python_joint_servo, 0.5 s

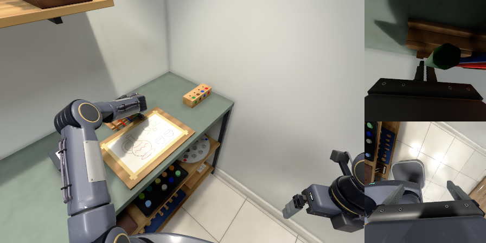R joints -16 -21 -8 126 -23 79 13, 241 -270 165, 0 0 -100, 0 -100 0, 110. L joints 23 58 18 64 -113 58 -66, 694 498 33, 44 76 -48, -88 46 -8, 6. Torso joints 451. Base. Camera 52 17 628, 69 14 -71, 20 -98 0
right.servo_j([-0.275, -0.374, -0.145, 2.196, -0.407, 1.385, 0.231])
right.gripper.move(0.110)
left.servo_j([0.395, 1.010, 0.319, 1.125, -1.972, 1.017, -1.160])
left.gripper.move(0.006)
torso.move(0.451)
base.move(0.000, 0.000, 0.000)

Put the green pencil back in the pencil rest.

left.servo_j([0.396, 1.024, 0.309, 1.125, -1.987, 1.011, -1.133])
left.gripper.move(0.021)
